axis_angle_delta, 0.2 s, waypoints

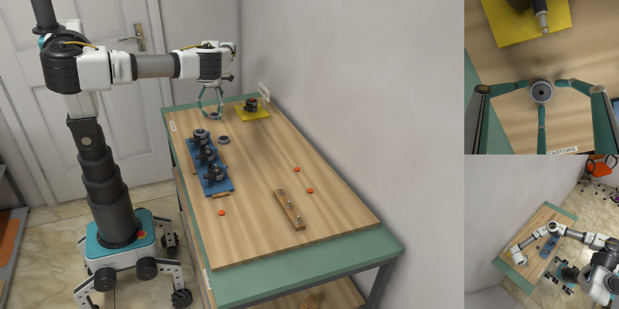R 512 187 37, 0 0 -100, -71 -71 0, 61, tips 0 -37 200, 32 18 199, -32 18 199. Base. Camera 211 -1129 782, 22 78 -59, 96 -30 -3

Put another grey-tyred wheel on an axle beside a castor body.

position: 0.0 0.0 0.0; gripper: 5.3; thumb: 0.0 0.5 0.0; index: -0.4 -0.2 0.0; middle: 0.4 -0.2 0.0
